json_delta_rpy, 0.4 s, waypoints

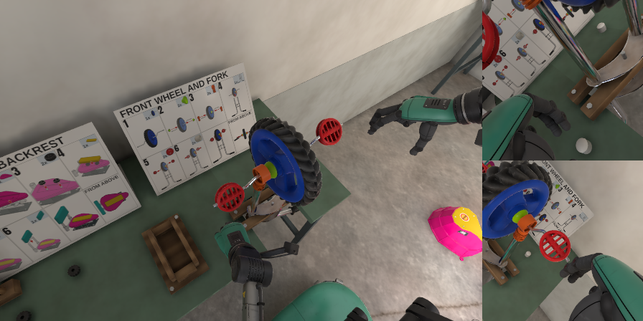R 409 -236 332, 3 0 -100, 95 32 3, 86, tips 15 -4 124, 24 97 125, 7 98 125, -10 40 66, -22 39 60. L 465 159 70, 0 0 -100, -97 26 0, 37, tips 15 -21 124, 24 -72 125, 6 -73 125, -10 -40 66, -21 -39 59. Base. Camera 321 294 804, 42 -35 -84, -57 -82 5

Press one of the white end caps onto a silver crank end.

{"right": {"position": {"x": 0.2, "y": 0.0, "z": -0.1}, "grip": 0.91, "thumb": {"thumb_x": 0.0, "thumb_y": -0.5, "thumb_z": 0.0}, "index": {"index_x": -0.1, "index_y": -0.7, "index_z": 0.0}, "ring": {"ring_x": 0.0, "ring_y": 0.1, "ring_z": 0.1}, "little": {"little_x": 0.2, "little_y": 0.0, "little_z": 0.0}}, "left": {"position": {"x": 6.8, "y": -4.0, "z": -20.1}, "rotation": {"roll": 0.0, "pitch": -0.1, "yaw": 0.1}, "thumb": {"thumb_x": 0.1, "thumb_y": 0.6, "thumb_z": -0.1}, "index": {"index_x": 0.0, "index_y": -0.6, "index_z": -0.1}, "middle": {"middle_x": 0.0, "middle_y": 0.6, "middle_z": 0.8}, "ring": {"ring_x": 0.0, "ring_y": 0.0, "ring_z": -0.2}, "little": {"little_x": 0.2, "little_y": 0.0, "little_z": 0.0}}}
